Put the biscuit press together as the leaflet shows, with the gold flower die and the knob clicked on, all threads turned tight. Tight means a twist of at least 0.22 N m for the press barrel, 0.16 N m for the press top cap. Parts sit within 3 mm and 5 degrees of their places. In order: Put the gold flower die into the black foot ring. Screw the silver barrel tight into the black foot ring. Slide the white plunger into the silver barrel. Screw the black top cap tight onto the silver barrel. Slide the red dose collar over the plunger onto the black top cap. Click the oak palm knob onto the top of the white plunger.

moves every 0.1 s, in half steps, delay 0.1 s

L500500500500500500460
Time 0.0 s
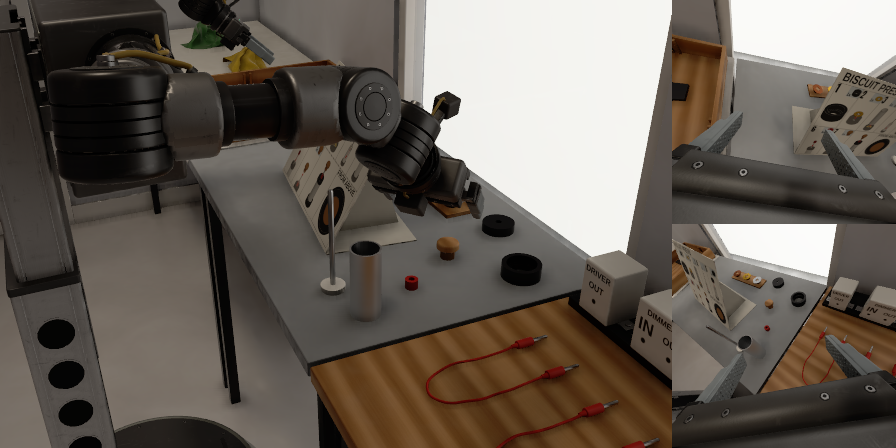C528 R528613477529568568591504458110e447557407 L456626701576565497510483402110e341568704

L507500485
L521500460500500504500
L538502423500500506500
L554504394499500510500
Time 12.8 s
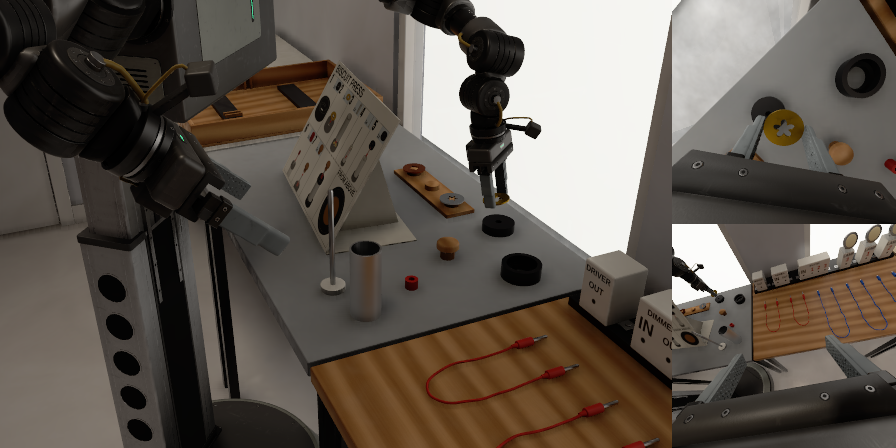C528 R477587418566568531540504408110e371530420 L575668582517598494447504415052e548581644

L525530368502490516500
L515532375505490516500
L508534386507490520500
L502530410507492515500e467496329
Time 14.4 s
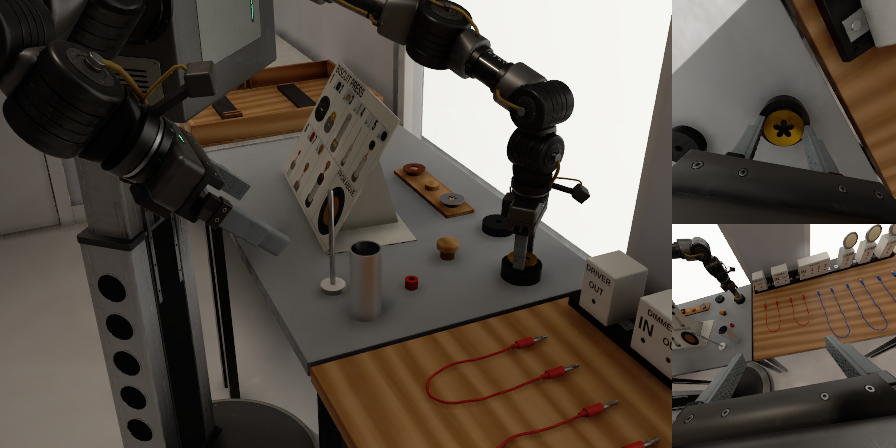C528 R477587418566568532540504408110e371530420 L580680547500600500456500410052e541584586

L500512500
L500510500
L500510500
L498500501
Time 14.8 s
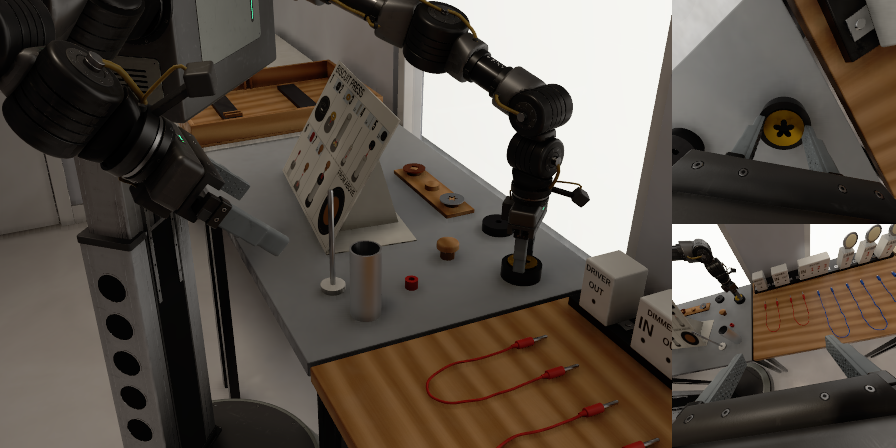C528 R477587417567568532540504408110e371530420 L580681547500600500456500410052e540585584

hold
hold
hold
hold
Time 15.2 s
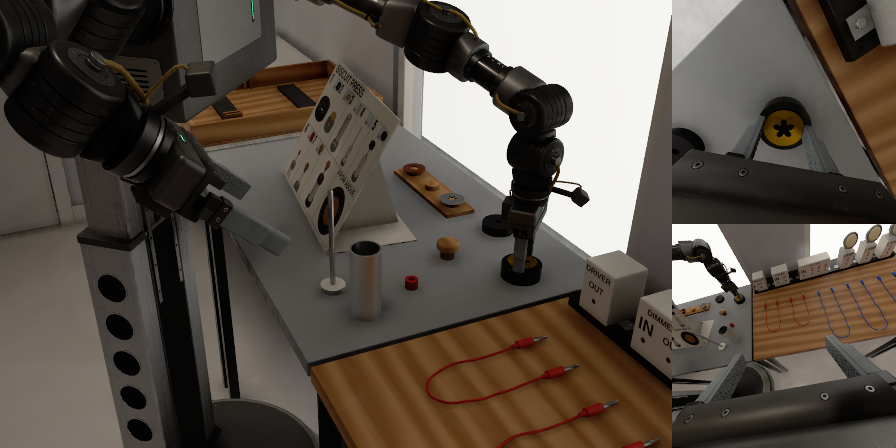C528 R477587418566568532540504408110e371530420 L580681547500600500456500410052e540585584

hold
L500496500
L501492502
L501492502
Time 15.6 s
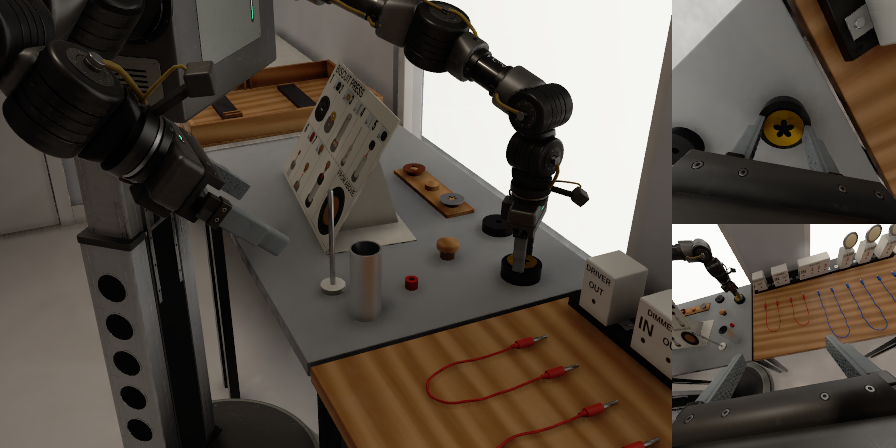C528 R477587418567568532540504408110e371530420 L580680547500600500456500410052e541585585

hold
hold
hold
L500504500
L500506500
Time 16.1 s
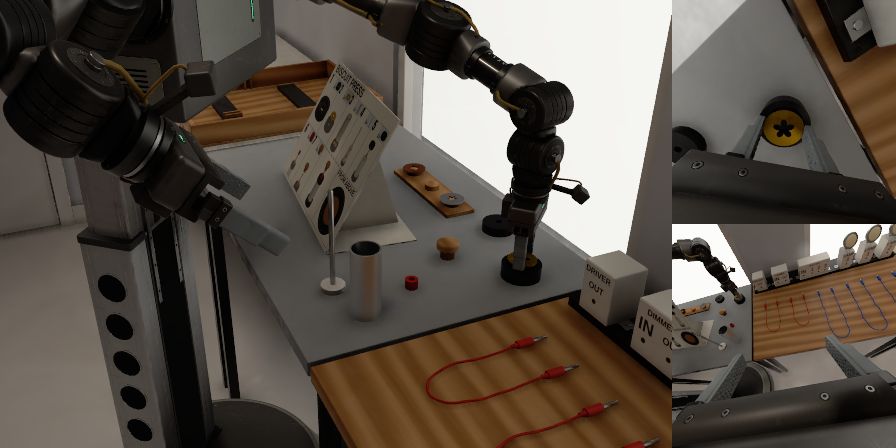C528 R477587418567568532540504408110e371530420 L580680547500600500456500410052e541584585

L499506498
hold
hold
hold
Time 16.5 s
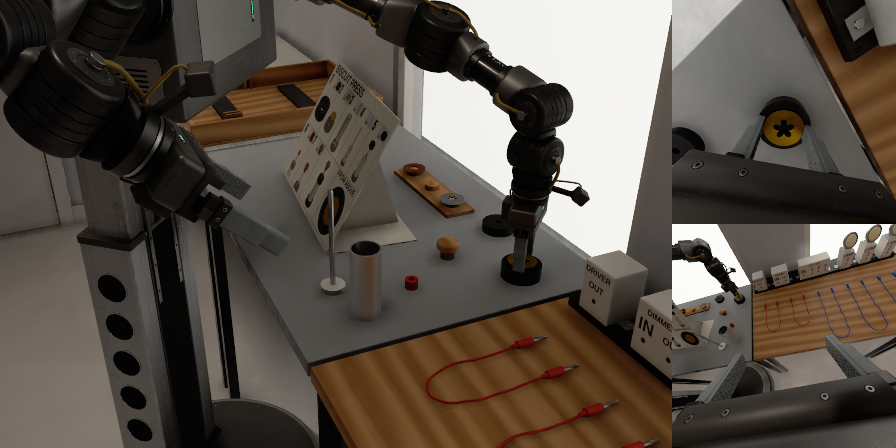C528 R477587418566568532540504408110e371530420 L580681547500600500456500410052e540585584

L500500500500500500522
hold
hold
hold
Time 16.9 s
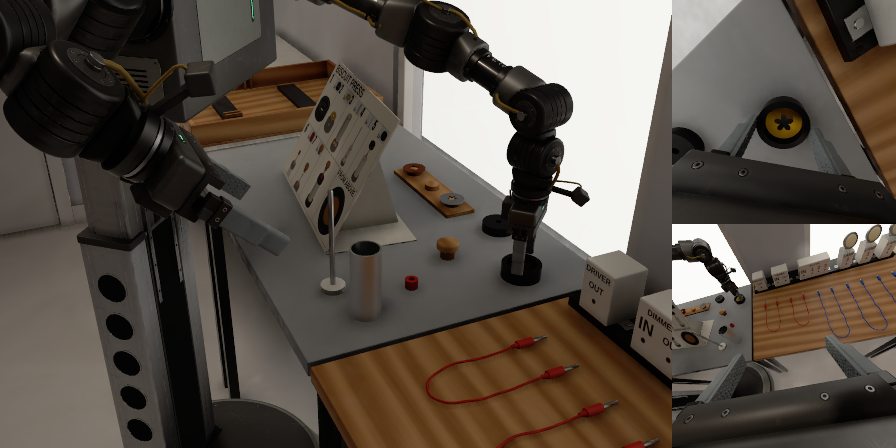C528 R477587418566568532540504408110e371530420 L580681547500600500456500410074e540585584

L501496502
L501478502
L500456500499500498500
L492436493496498495500
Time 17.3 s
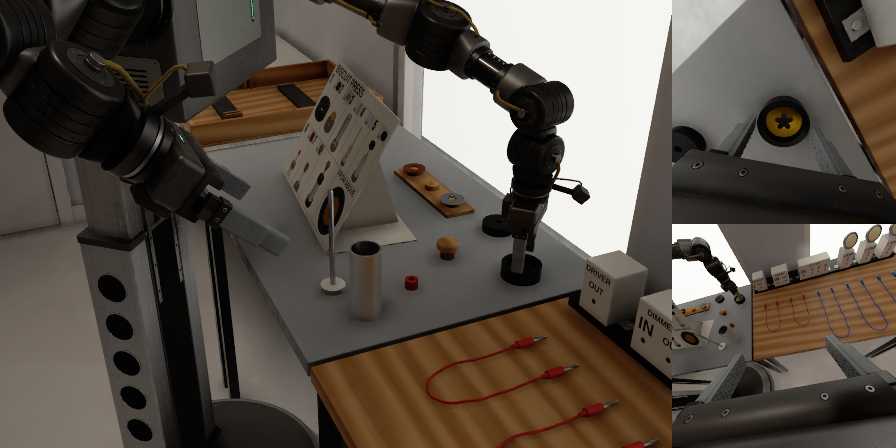C528 R477587417566568532540504408110e371530420 L580678547500600500456500410074e541584585

L483426485492498489500
L470412470485496481500
L458400459479496473500e532464581
L441398449477496473500e526450561
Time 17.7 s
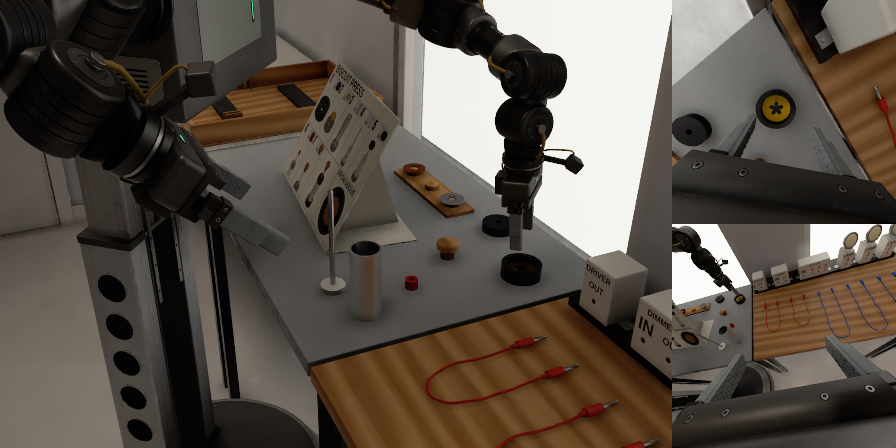C528 R477587418566568532540504408110e371530420 L576664543509599494458498409074e548578599

L427402447475496474500e521440537
L413412448478496484500e514434509
L401422450481496492500e508426481
L389440454487496503500e501424459
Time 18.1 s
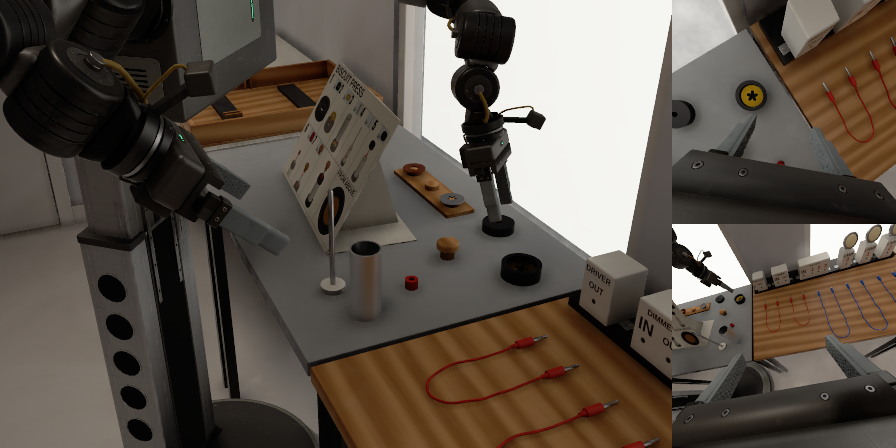C528 R477586418566568532540504408110e371530420 L565648535524595481459492409074e552568607

L379456457490496507500e491430439
L373476459496496511500e484456427
L367492461498496514500e480462417
L368510465506496518500e470480407
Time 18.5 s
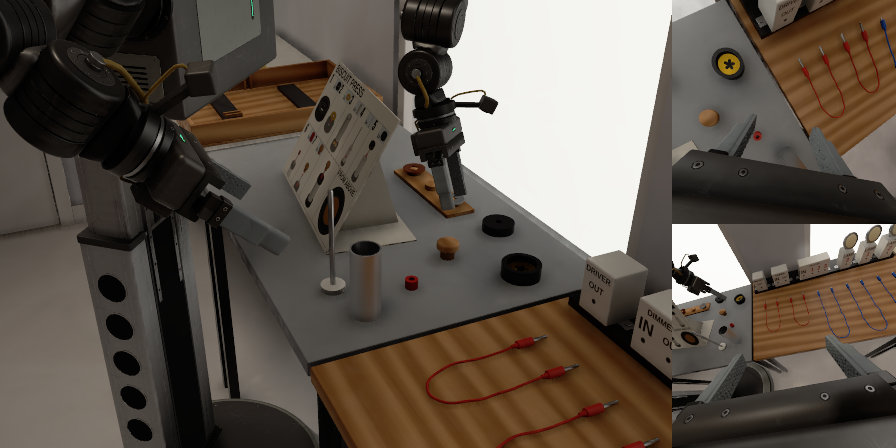C528 R477586418567568532540504408110e371530420 L543638527523594475462484409074e551556597

Re500502500 L369522469515494523500e458474396
L378536475525494526500e449492390
L390538478532494526500
L414536483531496521500
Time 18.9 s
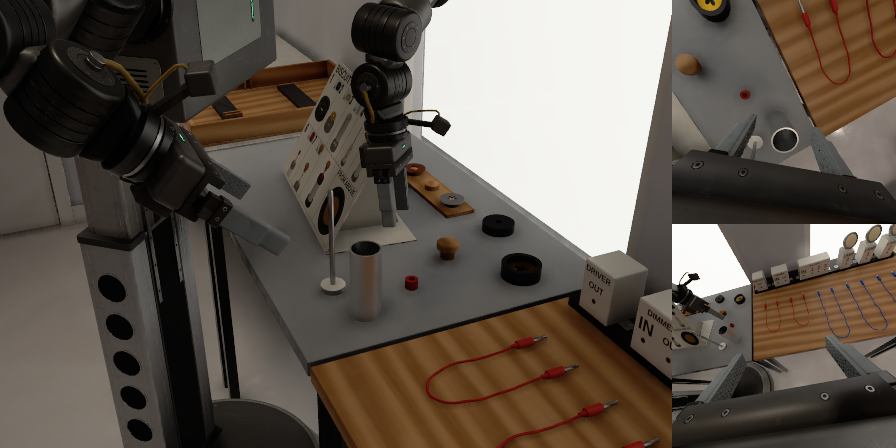C528 R477586418566568531540504408110e371531420 L517643520509599485468489406074e544552578

L439532489525498516500
L468522494514498509500
hold
hold
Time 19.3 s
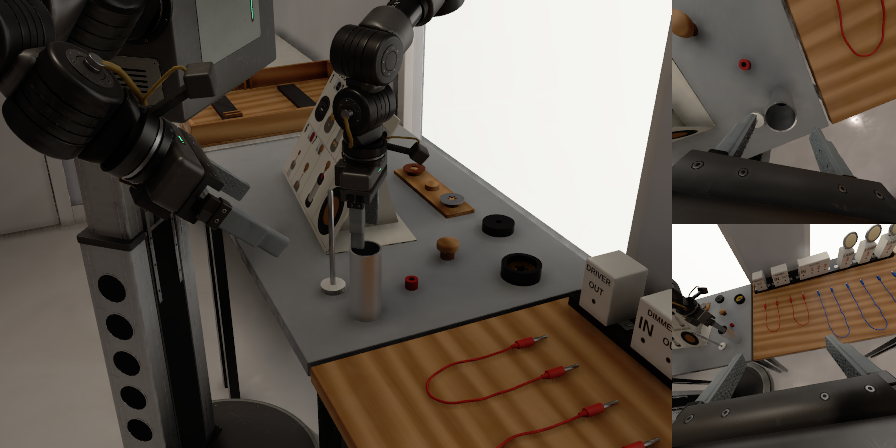C528 R477587417567568532540504408110e371530420 L506648518500600500470500404074e536556565

hold
hold
L501522504
L503546508
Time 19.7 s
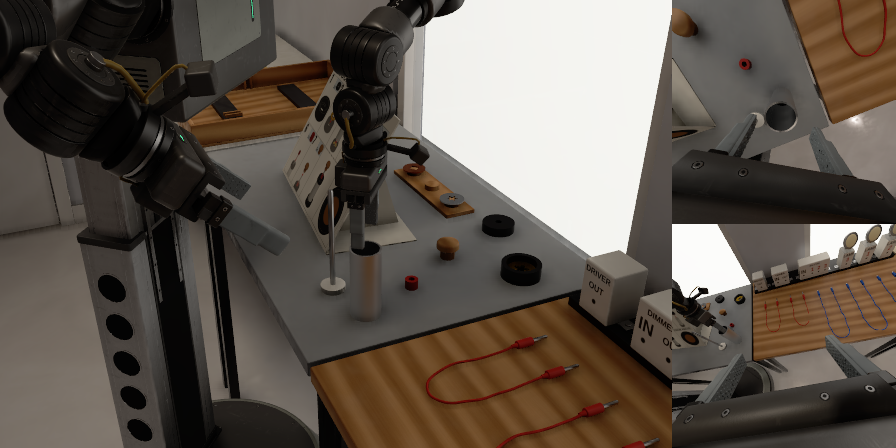C528 R477586418566568532540504408110e371530420 L506648518500600500471500404074e535556565

L504562509
L504560505
L501550502
L498538501
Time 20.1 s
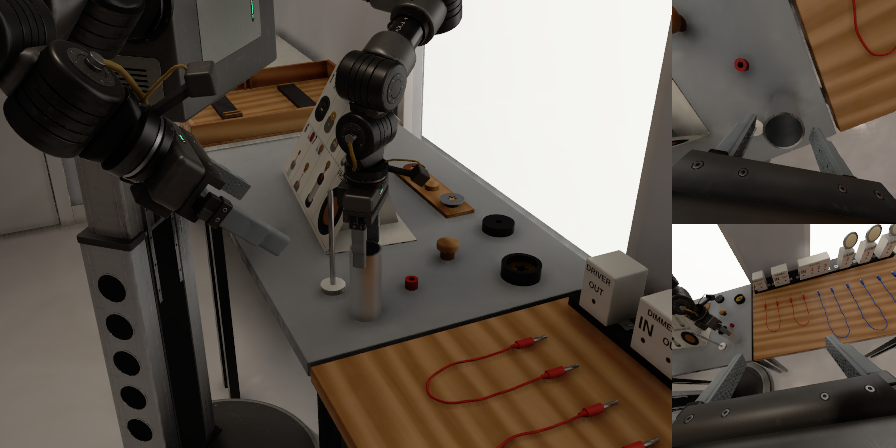C528 R477587418566568532540504408110e371530420 L507659519500600500471500404074e535563566

L500520500
hold
L500500500
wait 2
R500500500500500500486 L500498500500500500460
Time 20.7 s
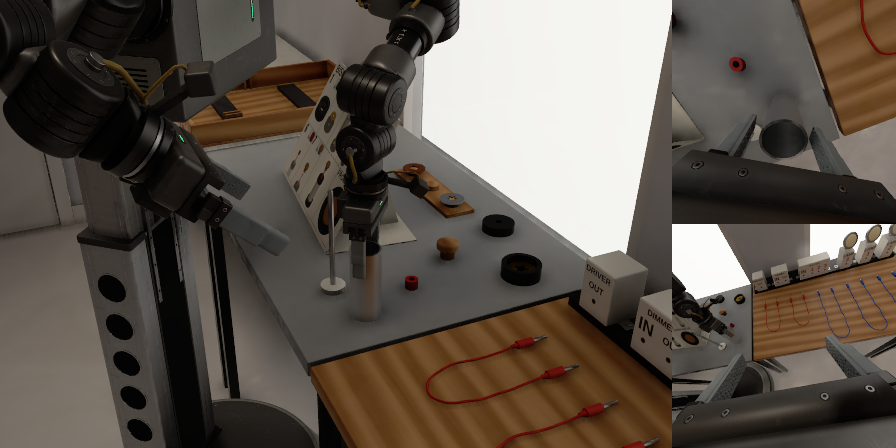C528 R477587418566568532540504408110e371530420 L507663519500600500471500404074e534567565

L500500500500500500460
L500500500500500500460
L498500501500500500460
L500500500500500500460
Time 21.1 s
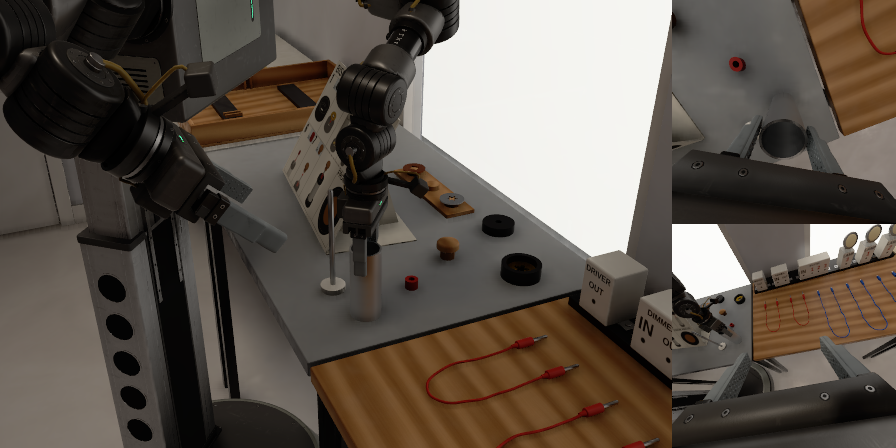C528 R477587417566568532540504408096e371530420 L507663519500600500471500404053e534567565

L500500500500500500490
R506512511497500502500 L500490500500500500490
R519534525492502506500 L500474500500500500490
R535564546486502511500 L507458502497492500500
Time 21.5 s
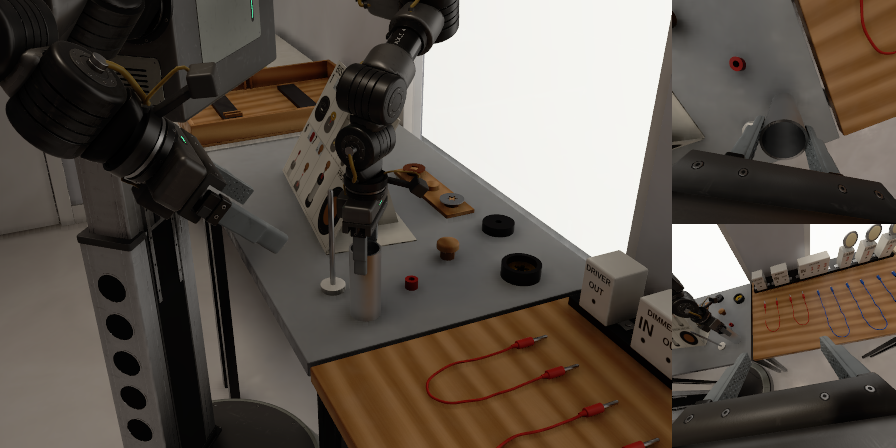C528 R478588418566569531539503408096e371531419 L506662519500600500471500404053e534567565

R549586564481504517500 L519454508493474498500
R555600576477504520500 L539446518485450497500
R562600584477504520500 L565434529476430495500
R562594588481504517500 L588424539472416493500e560438595
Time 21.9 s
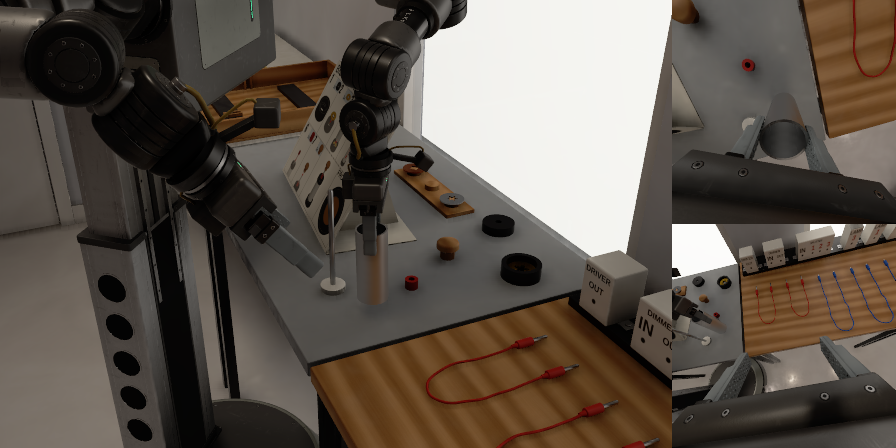C528 R487604430559578520537496407096e382539412 L511653521502600494491494401053e538562570

R566588593484502515500e653652466 L600426545472410496500e553432596
R567582595487502510500e662640487 L602436548477406500500e542442594
R568578596e656606507 L602448548481404505500e533466593
R570576602498500501500e642582518 L603466550484402509500e526484586
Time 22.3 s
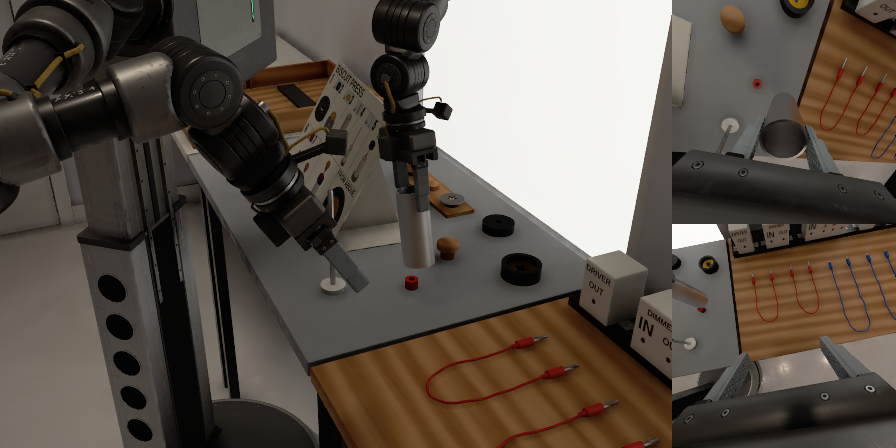C528 R499621447552584512536491407096e409565406 L529640529512597481547478415053e548551588

R572572604500498497500e628568526 L605478548486402511500
R573568608504498495500e616572537 L606492547487404513500
R573566608505498494500 L605508545487404513500
R574562610506498495500 L605524545488404514500
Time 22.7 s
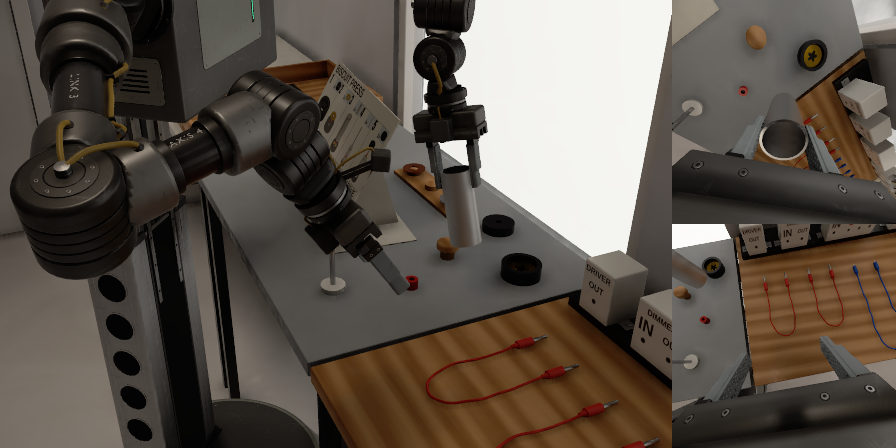C528 R513634467554583513537491408096e434580410 L549636538517597481589477461053e553550604

R574562610506498495500 L604540544491404517500
R575558611505498494500 L597552542495408519500
R575558611505498494500 L586562537497414520500
R573556613508496491500 L569558531499428516500
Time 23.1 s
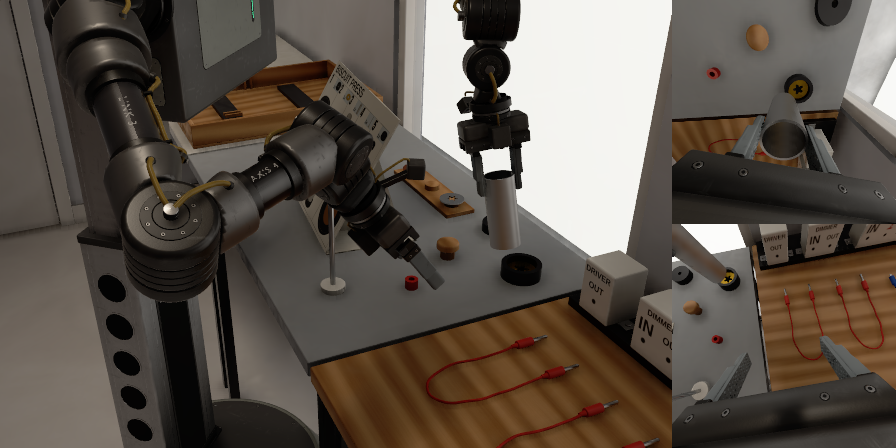C528 R527646487556581517538493408096e452596422 L568644546515598487597488521053e554557612

R573554613510496487500 L545546519499444508500
R575552611512496483500 L524528509500464503500
R578550612516498478500 L507512502
R578550612518498474500e495574579 L501502502502496499500
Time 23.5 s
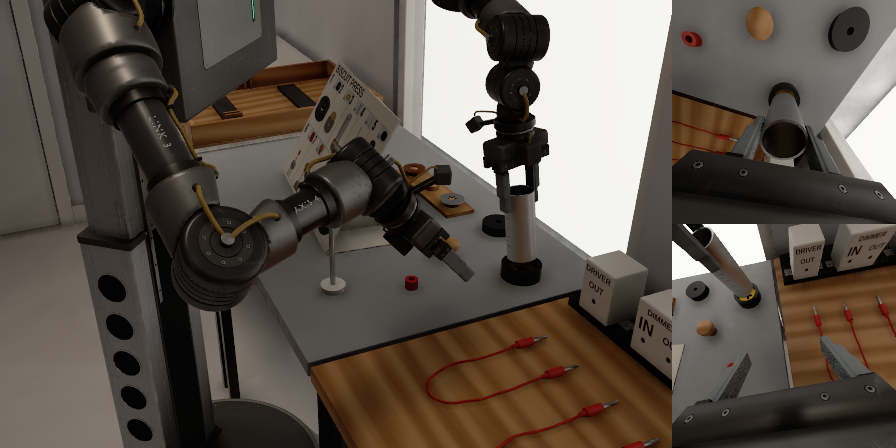C528 R542656509561575524540496409096e460611439 L576653549513599491585494553053e553565611

R579552611520498467500 Le501492494
R580550605521496461500
R577552597521496459500
R565544579518498461500
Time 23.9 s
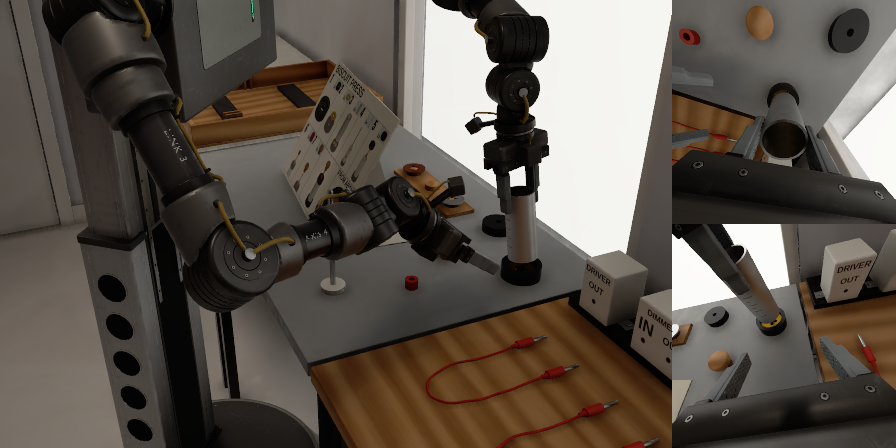C528 R555665528572561533542500409096e461624455 L576653549514599492584493553053e553564610

R550536555514500469500
R533524530509500478500
R517512509
R504504499 L499498498
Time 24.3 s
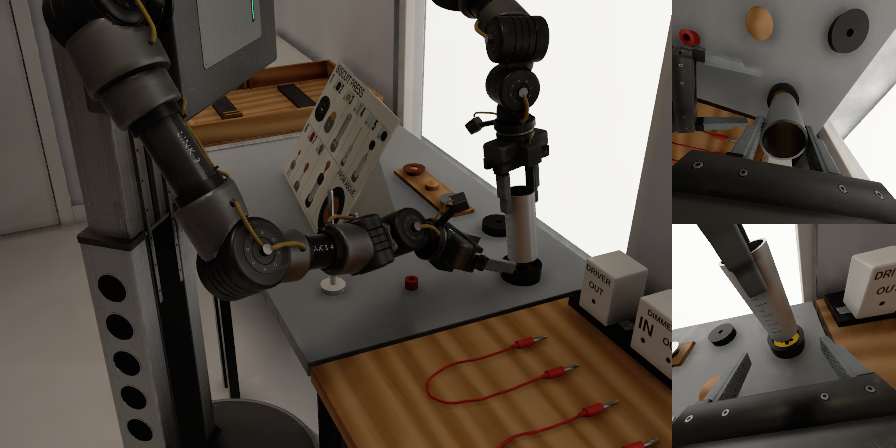C528 R566672541582542539543500410096e463630470 L576653549513599492584493553053e553564610

hold
hold
hold
hold
R515512506
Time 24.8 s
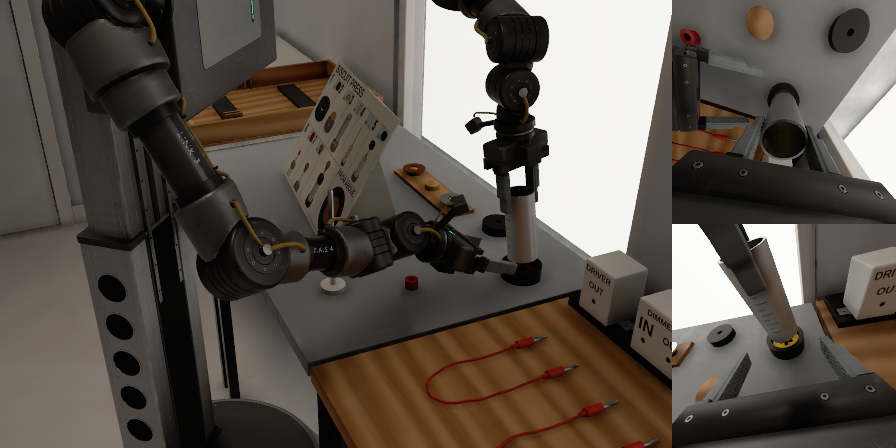C528 R566673541583541539543500410096e463631471 L576653549513599492584493553053e553564610

R532524516
R549534525
R556538530
R553538527
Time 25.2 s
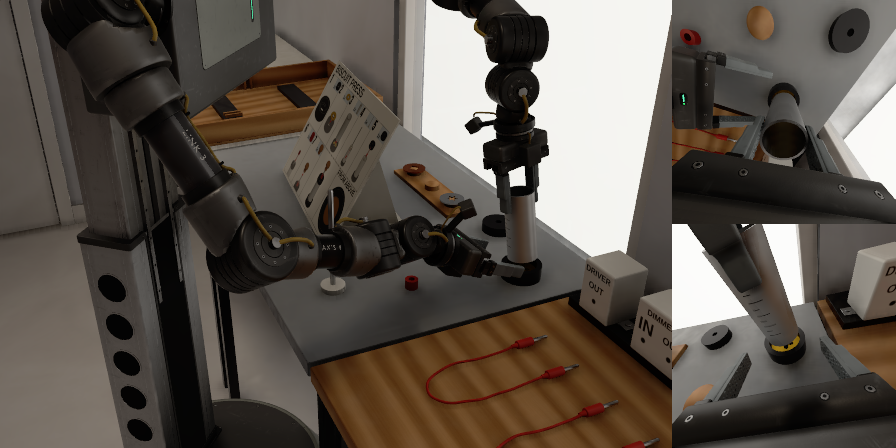C528 R571676543583541539543500410096e467630476 L576653549514599492584493553053e553564610

R544532522
R533524513
R524516512
R515508506
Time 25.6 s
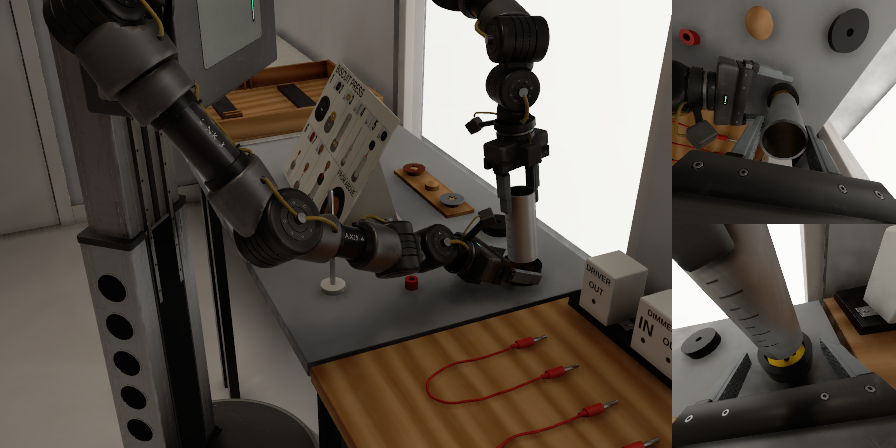C528 R580683547583541539543500410096e474628489 L576653549513599492584493553053e553564610

R505504504
hold
hold
hold
hold
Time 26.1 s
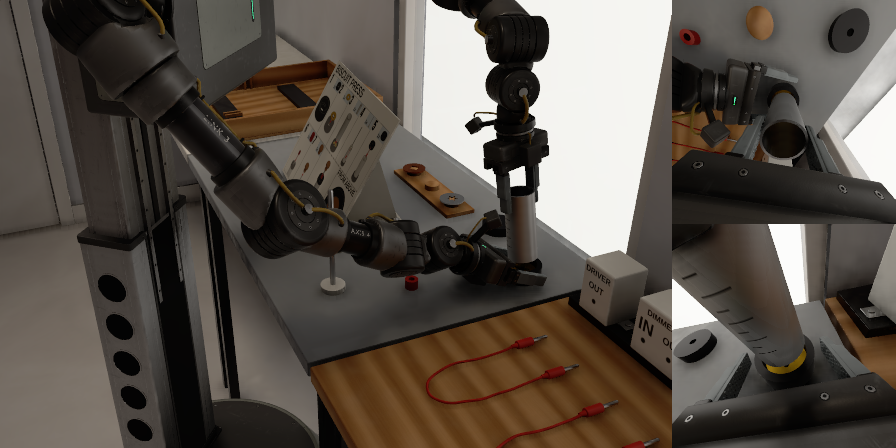C528 R582684548583541539543500410096e476627492 L576653549513599492584493553053e553564610

R500500500500500500460
R500500500500500500460
R500500500500500500460
R499500498500500500460
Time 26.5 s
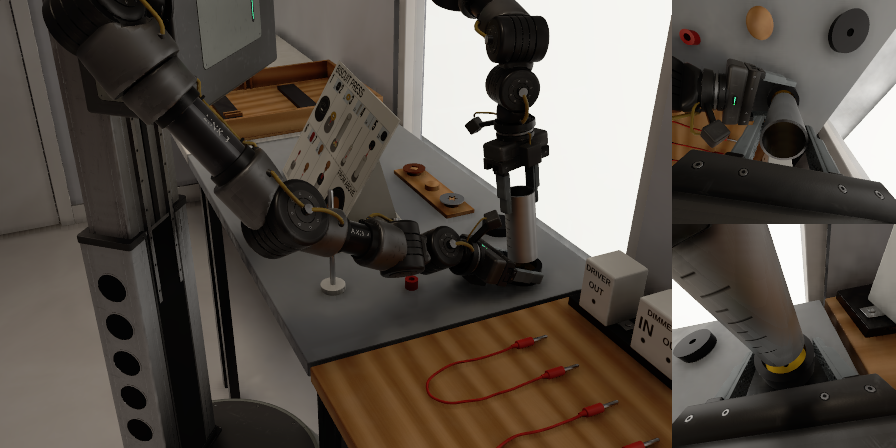C528 R582684548583541539543500410073e476627492 L576653549513599492584493553053e553564610

R499500498500500500490
R499500498500500500490
R498500501500500500490
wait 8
L500506500
L502514499
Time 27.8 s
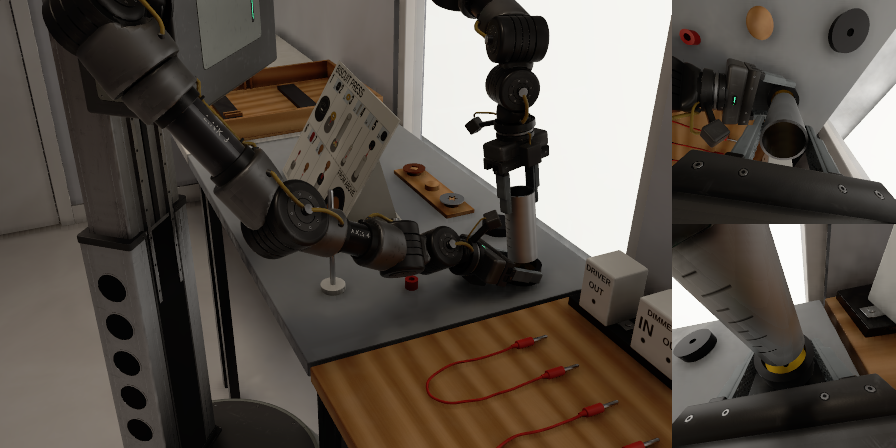C528 R581684548583541539543499410073e476627492 L576653549513599492584493553053e553564610

L502516499
L500512500
L494506502
L491504504
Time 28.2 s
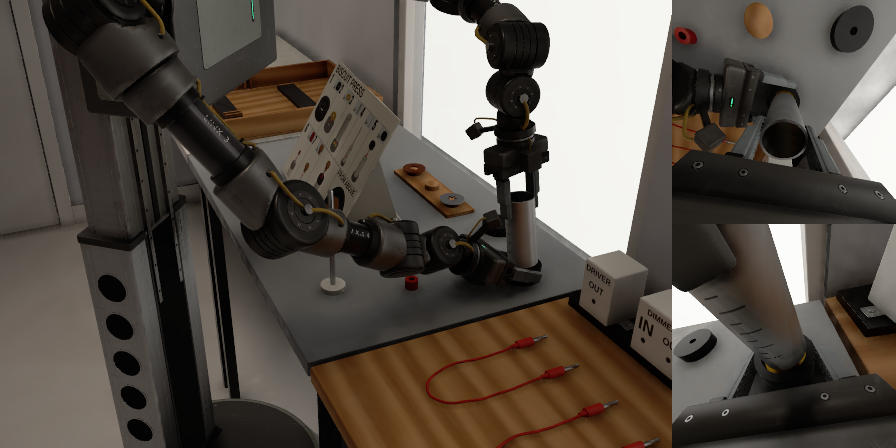C528 R581684548583541539543499410073e476627492 L577656549513599492584493553053e553566609

L495502504501500504500
L503504500503500508500
L509504496508500514500
L511504492511500514500
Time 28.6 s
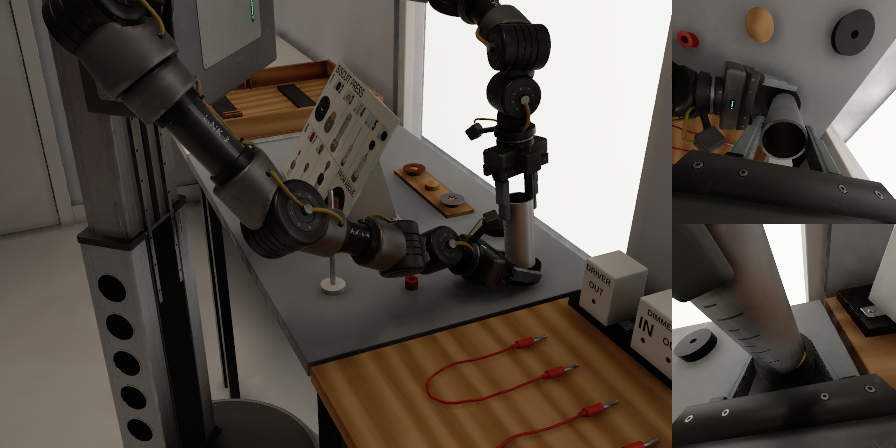C528 R581684548583541539543499410073e476627492 L576656550511599492584494553053e553566609

L514504489511500514500
L513504490508500511500
L510502493504500509500
L506500495
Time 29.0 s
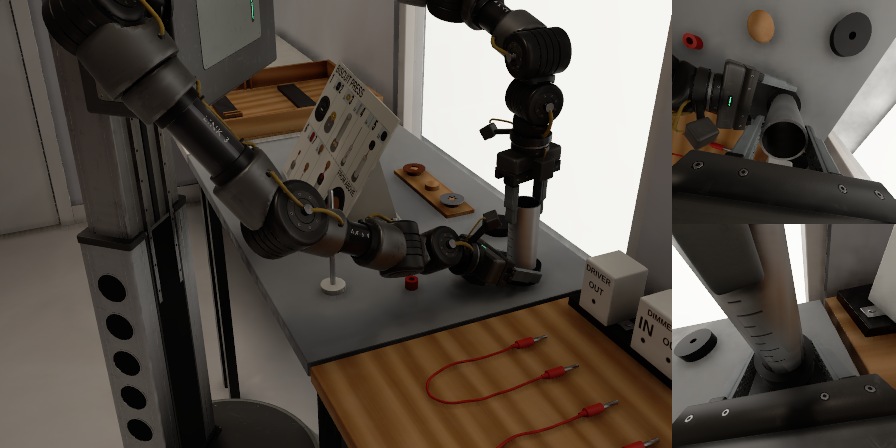C528 R581684548583541539543499410073e476627492 L579658548501600499585499553053e551566598

L503500498
R500498500
hold
hold
L502500499500546500500
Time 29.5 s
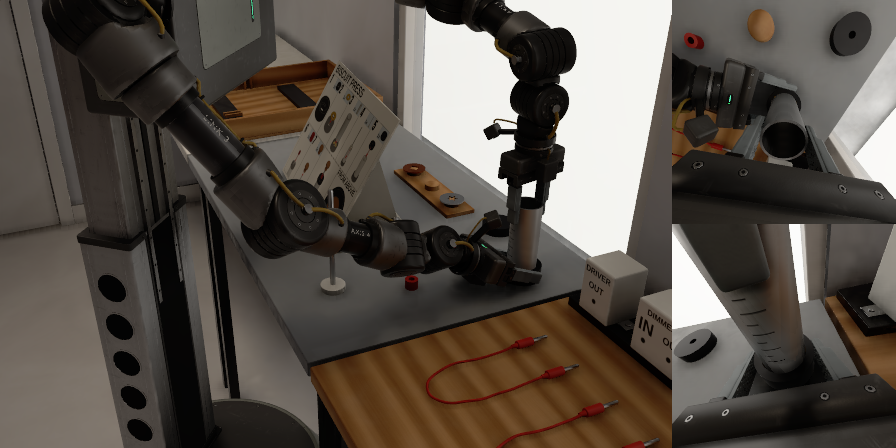C528 R581684548582541539543500410073e476627492 L579658547500600500585500553053e550566595

L502500499500592500500
L502500499500624500500
R498498501500500497500 L500500500500628500500e501470492
L500500500500630500500
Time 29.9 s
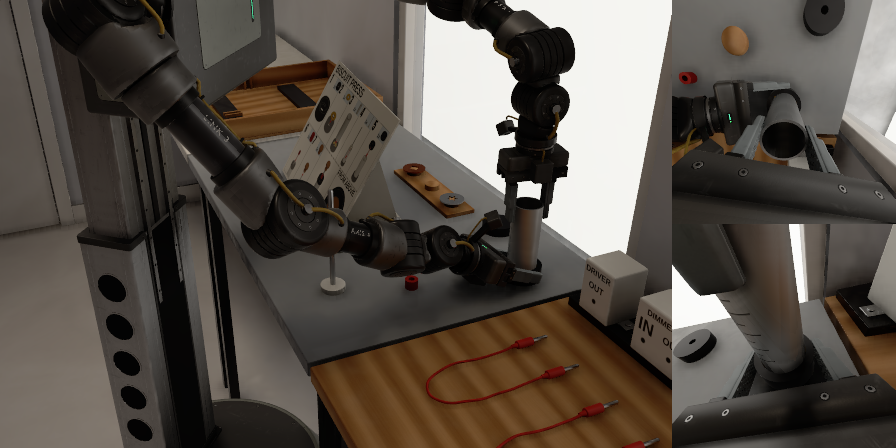C528 R581684548582541539542500409073e476627492 L579658547500600500600500510053e550564594

L500500500500628500500
L500500500500628500500
L500500500500628500500
L500500500498628501500e498486497
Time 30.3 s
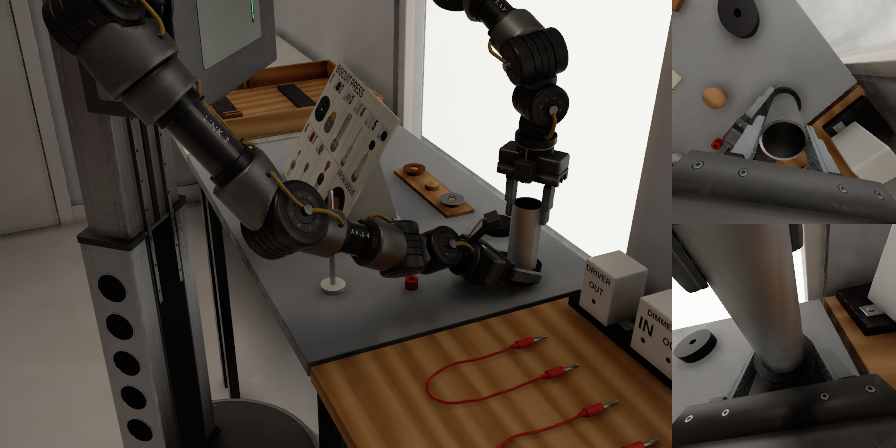C528 R581684548583541539542500409073e476627492 L580658547500600500574500432053e550559593

L500500500500628500500
L500500500500628500500e500500497
L500500500500628500500e499500498
L500500500500630500500e501508502
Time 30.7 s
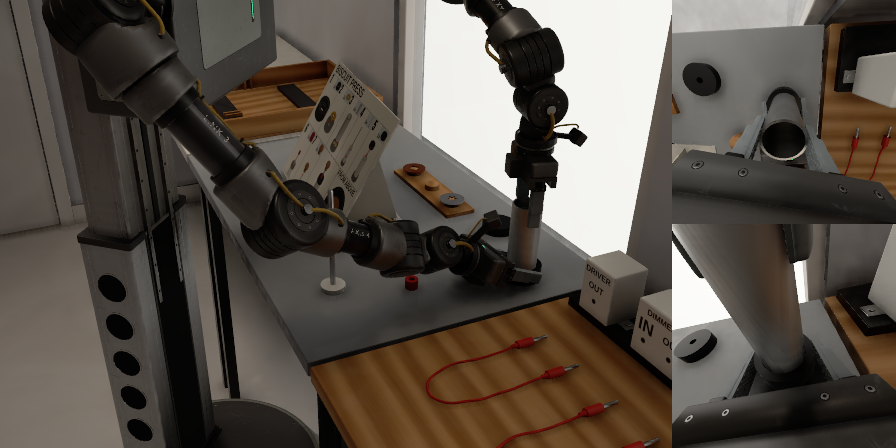C528 R581684548583541539542500409073e476627492 L580658547500600500500500400053e550556591

L500500500500630500500e500504500
L500500500500630500500e498504501
L500500500500630500500
L500500500500628500500e499498498
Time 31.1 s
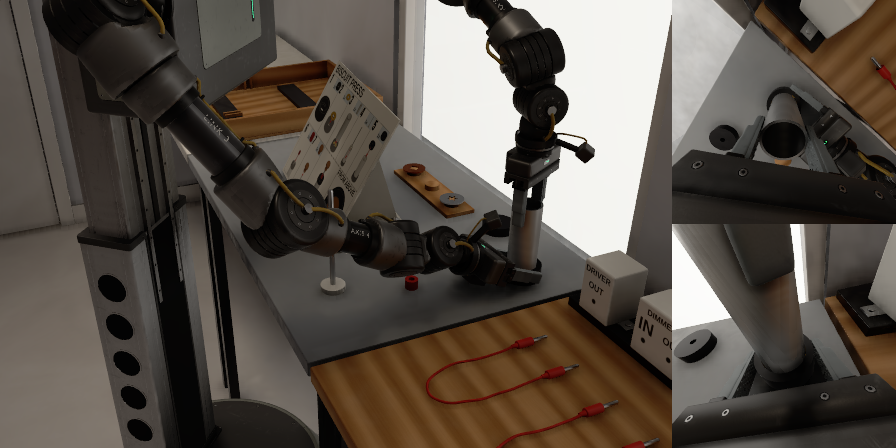C528 R581684548583541539542500409073e476627492 L580658547500600500426500433053e550557592

L500500500500628500500e500500497
L500500500500628500500e500506503
L500500500500622500500e502506499
L500500500500582500500
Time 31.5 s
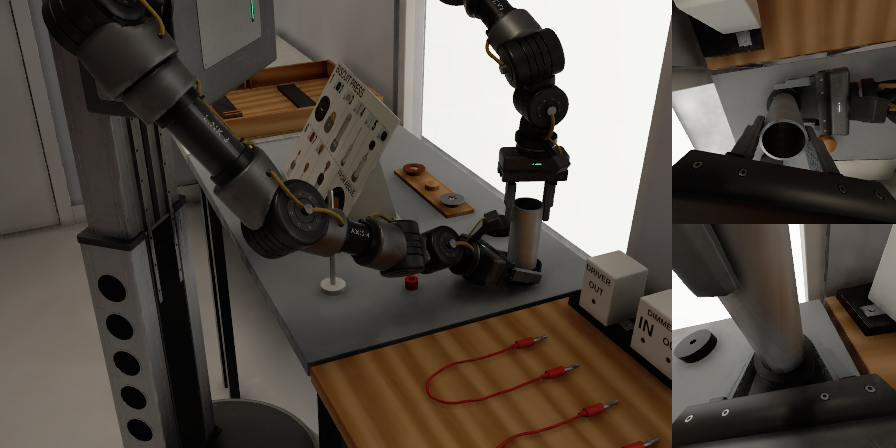C528 R581684548583541539542500409073e476627492 L579658547500600500400500499053e550557592

hold
hold
hold
L500500500502500499515
